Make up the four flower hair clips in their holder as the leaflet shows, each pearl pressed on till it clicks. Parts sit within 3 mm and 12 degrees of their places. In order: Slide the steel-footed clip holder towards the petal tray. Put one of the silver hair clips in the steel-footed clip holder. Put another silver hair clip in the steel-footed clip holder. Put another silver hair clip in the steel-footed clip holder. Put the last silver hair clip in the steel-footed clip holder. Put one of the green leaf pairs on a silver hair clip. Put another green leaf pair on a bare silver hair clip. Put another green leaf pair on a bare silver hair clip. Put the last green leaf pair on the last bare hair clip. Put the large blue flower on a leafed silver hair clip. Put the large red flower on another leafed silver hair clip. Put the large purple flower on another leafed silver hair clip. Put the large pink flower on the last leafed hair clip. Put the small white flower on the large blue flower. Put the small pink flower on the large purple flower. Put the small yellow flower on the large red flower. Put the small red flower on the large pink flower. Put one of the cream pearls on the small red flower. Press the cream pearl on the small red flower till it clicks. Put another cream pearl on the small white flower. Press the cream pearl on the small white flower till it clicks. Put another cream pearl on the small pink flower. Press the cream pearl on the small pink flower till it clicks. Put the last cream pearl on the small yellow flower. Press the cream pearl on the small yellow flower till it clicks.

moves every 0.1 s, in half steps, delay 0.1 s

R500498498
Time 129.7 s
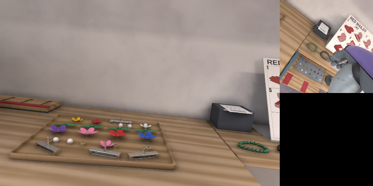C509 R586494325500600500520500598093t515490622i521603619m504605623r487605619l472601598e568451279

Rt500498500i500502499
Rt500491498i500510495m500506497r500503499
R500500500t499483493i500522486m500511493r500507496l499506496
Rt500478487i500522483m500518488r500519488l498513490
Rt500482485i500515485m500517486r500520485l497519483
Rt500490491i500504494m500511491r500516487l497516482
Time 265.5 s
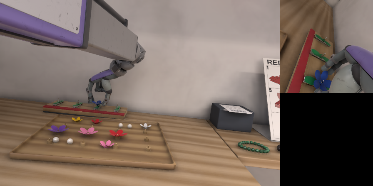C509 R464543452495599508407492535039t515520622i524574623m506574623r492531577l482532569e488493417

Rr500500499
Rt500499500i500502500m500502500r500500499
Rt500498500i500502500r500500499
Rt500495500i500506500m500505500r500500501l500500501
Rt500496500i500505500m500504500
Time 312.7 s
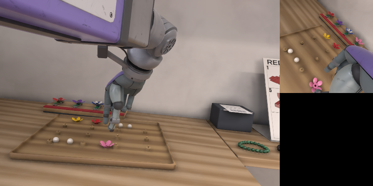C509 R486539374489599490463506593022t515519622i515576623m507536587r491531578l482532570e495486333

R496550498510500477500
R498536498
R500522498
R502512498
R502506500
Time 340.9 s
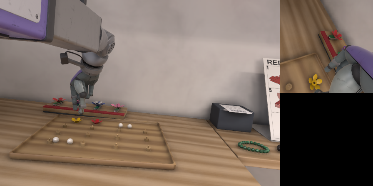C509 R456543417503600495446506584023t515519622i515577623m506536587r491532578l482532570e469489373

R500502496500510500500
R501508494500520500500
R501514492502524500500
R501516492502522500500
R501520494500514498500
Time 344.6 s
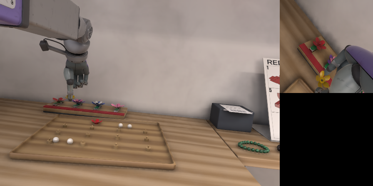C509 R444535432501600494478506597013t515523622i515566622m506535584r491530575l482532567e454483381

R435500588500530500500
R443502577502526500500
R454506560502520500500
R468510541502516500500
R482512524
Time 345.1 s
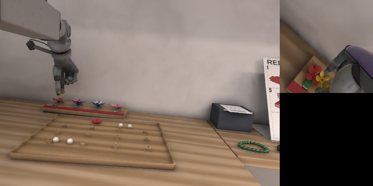C509 R430536450500600494499506600013t515523622i515566622m506535584r491530575l482532567e437483400

R491508511502504500500
hold
R500498500
hold
hold
R502500500490500501500
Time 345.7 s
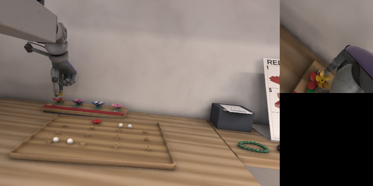C509 R427538454500600495503505600013t515523622i515566622m506535584r491530575l482532567e433485404

R502504502482500500500
R502508502486500501500
R502508498
R502506496
hold
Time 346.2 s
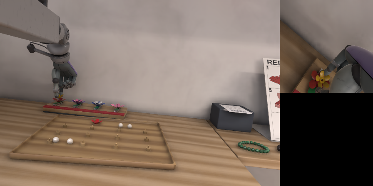C509 R428540454499599486503514599013t515523622i515566622m506535584r491530575l482532567e433485408

R500502498
Rt501502500i500498500m500500499
Rt500501500i500499500
R502498498t500499500i500500499m500500501r500500501l499500500
Ri500501500m500500501r500500501l500500501
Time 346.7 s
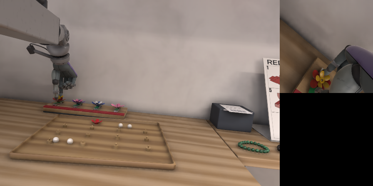C509 R428541454499599486503514599013t515523622i515567623m506535583r491530575l482532567e433486408

Rt500499500r500500499l501500500
Rt500499500i500502500r500500499l501500500
Rt500497500i500503500
Ri500505500m500500501r500500501l500500502
Ri500506501m500501502r500501502l500501502
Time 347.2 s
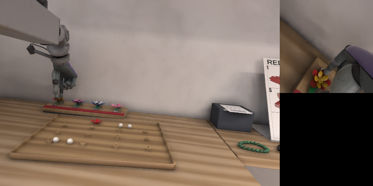C509 R428541454499599486503514599017t515520622i515570622m506535584r492531575l482532567e433486408

Rl500501502
Ri500503500l500501502
Rm500500501
Rm500500501
Rl500500501
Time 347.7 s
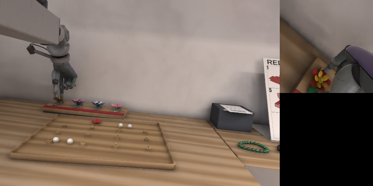C509 R428541454499599486503514599022t515519622i515575623m506536586r492532578l482532570e433486408

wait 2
R502488498
R502480496
R511472489500504500500
R522470478500508500500
R542474462502516500500
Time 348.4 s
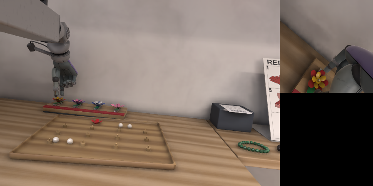C509 R428538454499599486504514599022t515519622i515576623m506536587r492532578l482532570e434484407

R559482449504522500500
R574490437504528498500
R579494429504532498500
R583496425504534498500
R586498424504534498500
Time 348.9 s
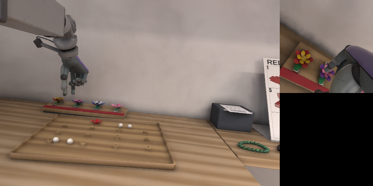C509 R442535441497599490523511597022t515519622i515576623m506536587r492532578l482532570e442481393

R583498426502534496500
R583498426502534496500
R577506433502530496500
R568516440502526496500
R550526455502520498500
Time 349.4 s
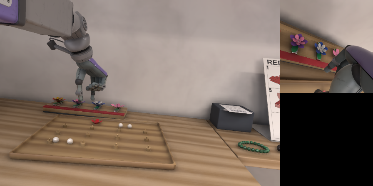C509 R461535425496600494547507588022t515519622i515576623m506536587r492532578l482532570e453482375

R535532467500514498500
R520530482500508498500
R509522491
R502512496
hold
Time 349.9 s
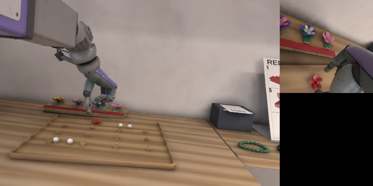C509 R470542417497600496559505581022t515519622i515576623m506536587r492532578l482532570e457488369

hold
hold
R502510498500502500500
R502522498
R502528498
R500526498
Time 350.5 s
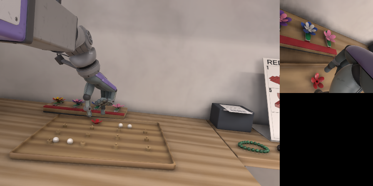C509 R471545417497600496559505580022t515519622i515576623m506536587r492532578l482532570e457491369

R500520498
R500512498
R502506498
R502504498
hold
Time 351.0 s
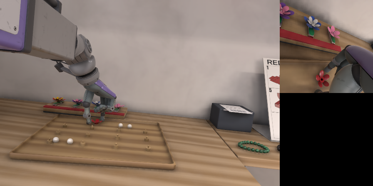C509 R471550417497600496559505580022t515519622i515576623m506536587r492532578l482532570e457495369

Rt500502500i500499500
Rt500505500i500496500
Rt500505500
Rt500505500i500496500
Rt500504500i500496500
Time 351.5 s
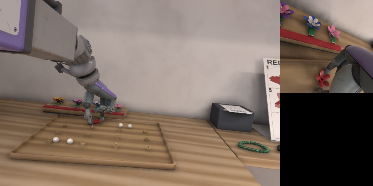C509 R471550417497600496559505580016t515523622i515572623m506536587r492532578l482532570e457495369

Rt500501500i500499500
Rt500502499i500498500m500499498r500499499l501500499
Rt500503499i500498500m500499497r500499498
Rr500499497l501500498
Ri500497500m500499498
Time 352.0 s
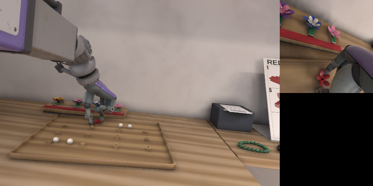C509 R471550417497600496559505580012t515526622i515570623m506535585r492531577l482532569e457495369

Rt500503500i500496500
Rr500500498
Rm500500499
Ri500498500
R500496498t500502500
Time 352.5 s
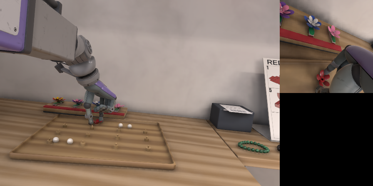C509 R471550417497600496559505580011t515526622i515569623m506535583r492531575l482532567e457495369

R500492498m500500501r499500500
R500486498i500499500
R502484498m500501502r500500501l500500501
R502476498
R502464500
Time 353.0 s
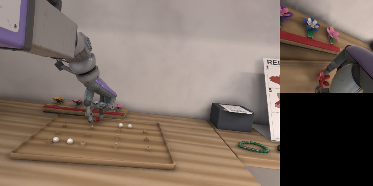C509 R470548417497600495559505580011t515526622i515569623m506535584r491531575l482532568e457494369

R505452511500494502500l501500501
R511444527500484502500
R522448548500474500500
R528462563500466500500
R533478573500462500500
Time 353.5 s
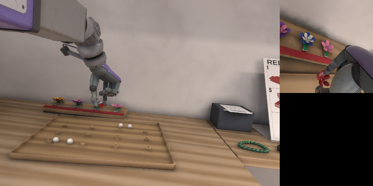C509 R473537423497600495549506587011t515526622i515569623m506536585r492531576l482532569e461485374

R533490577502460500500
R533498575502460500500
R529500571502462500500
R528504561502468502500
R521508550502472502500
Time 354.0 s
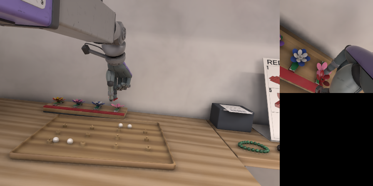C509 R481535442499600494518506598011t515526622i515569623m506536585r492531576l482532569e474483391

R517510536502480500500
R510510523502486500500
R507508511
hold
R502500498500500500500
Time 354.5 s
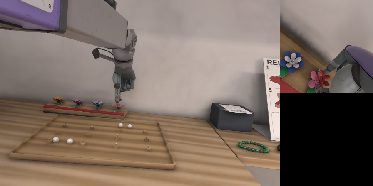C509 R484538450500600494505506600011t515526622i515569623m506536585r492531576l482532569e481485400

R500498498
hold
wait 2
R500500496512500501500
R501502494522498502500
R501506492518498502500
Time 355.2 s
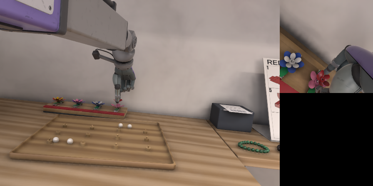C509 R484539450499600499504501600011t515526622i515570623m506536585r492531576l482532569e482486399

R500508496
R500508498
R500506498
hold
R502500498t500501500i500499500
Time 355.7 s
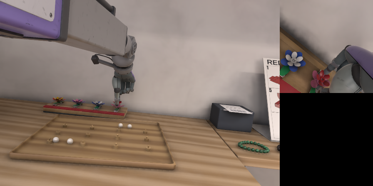C509 R483541449499600504504496600011t515526622i515570623m506536585r492531576l482532569e482490395

hold
Rt500499500i500501500
hold
Rt500499500i500501500
Rt500499500i500502500
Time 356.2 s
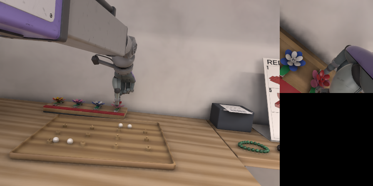C509 R484541450499600504504496600013t515525623i515570623m506536585r492531576l482532569e482490395

Rt500497500i500504500
Rt500494500i500506500m500500501r500500501l500500501
hold
Ri500502500m500501502l500501502
hold
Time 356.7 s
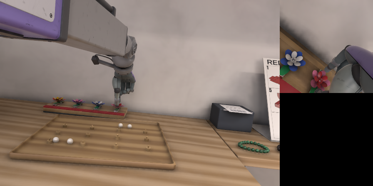C509 R484541450499600504504496600022t515519623i515576623m506536586r492531577l482532570e482490395

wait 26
R500492498
R500484496
R503478490500498500500
R505476484500494500500
R508480483500494500500
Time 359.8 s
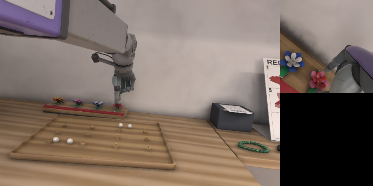C509 R484539449499600504503496600022t515519623i515576623m506537587r492531578l482532570e482488394

R507486485500494500500
R505492488
R503496494
hold
hold
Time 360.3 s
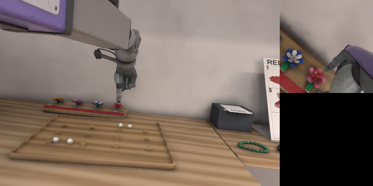C509 R485536446499600504499496600022t515519623i515576623m506537587r492531578l482532570e484486392

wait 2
Ri500501500
Rt500495500i500506499
Rt500485501i500516498
Rt500477500i500522496
Rt500477499i500520496
hold
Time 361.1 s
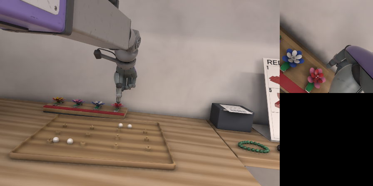C509 R485536446499600504499496600044t515505624i515592621m506537587r492531578l482532570e484486392

hold
hold
hold
R503496492500498500500t500503500i500498501
R505494484500496500500t500506500i500495502
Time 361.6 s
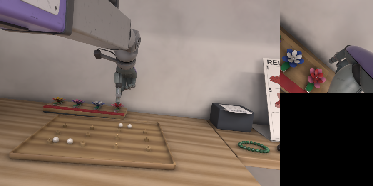C509 R485536446499600504499496600065t514490622i515603619m506537587r492531578l482532570e484486392

R511494473500490500500t500509500i500492503
R516494461500486500500t500510500i500490503
R523496446498480500500t500509498i500491499
R528496432498476500500t500511491i500490492
R532498421496470500500t500510488i500490487
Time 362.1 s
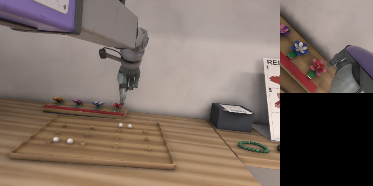C509 R488535437499600503488497599044t515504621i515590621m506537587r492531578l482532570e488485385

R534500413496468500500t501509488i501490486
R534508415496468500500t502509492i502490491
R531518425496472498500t502509494i502490496
R523528444498478498500t501510496i501491499
R516532461498484500500t501509498
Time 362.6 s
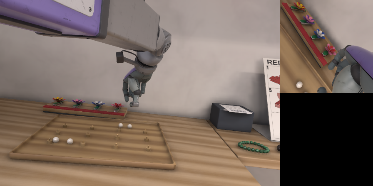C509 R496538418500600501463499593019t517520606i517573605m506537587r492531578l482532570e500486371

R508530479t500504499i500496500
R505522488t500502500
R500510496t500501500
R500502498t500498500i500499500
Rt500501498i501496498m500499499r500500499l501500499
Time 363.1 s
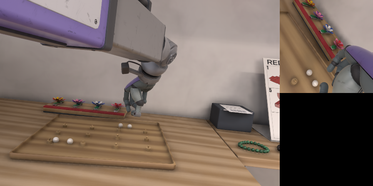C509 R498543414500600500458500591010t517527604i517568605m506537587r492531578l482532570e503491367

Rt500501500i500500499m500499500r499500500l501500501
Rt500502499i500499499l500500501
R500502498t500501501i499502501m500501501l500500501
R500510498i500501501
R502522498500498500500
R502530498
R502534498
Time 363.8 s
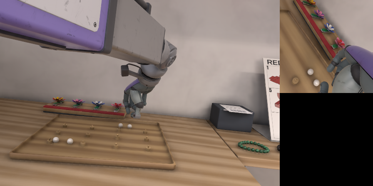C509 R498546414500600500458500591009t517528604i518567605m507537587r491531578l481532570e503493367

R500530498
R500524496
R500516498
R500508498
R500504498
